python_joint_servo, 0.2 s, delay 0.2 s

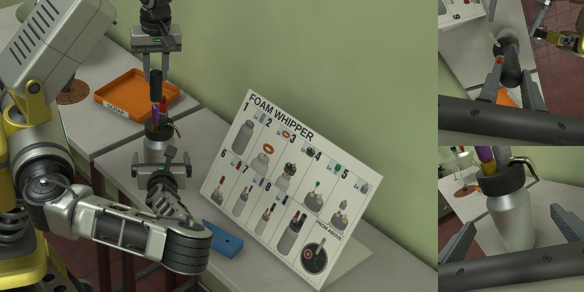R joints 97 46 -123 133 122 16 136, 340 33 129, 23 95 -21, 97 -24 0, 110. L joints 147 26 -109 97 141 -94 146, 340 81 338, 0 0 -100, -99 15 0, 28. Torso joints 426. Base. Camera -15 -1306 1262, 28 74 -62, 95 -31 5
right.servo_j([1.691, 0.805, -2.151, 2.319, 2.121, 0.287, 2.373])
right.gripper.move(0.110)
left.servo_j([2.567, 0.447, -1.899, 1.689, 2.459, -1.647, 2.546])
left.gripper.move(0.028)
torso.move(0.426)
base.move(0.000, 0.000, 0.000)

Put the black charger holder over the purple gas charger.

right.servo_j([1.683, 0.785, -2.213, 2.345, 2.152, 0.406, 2.306])
left.servo_j([2.568, 0.448, -1.898, 1.692, 2.460, -1.646, 2.548])
left.gripper.move(0.020)
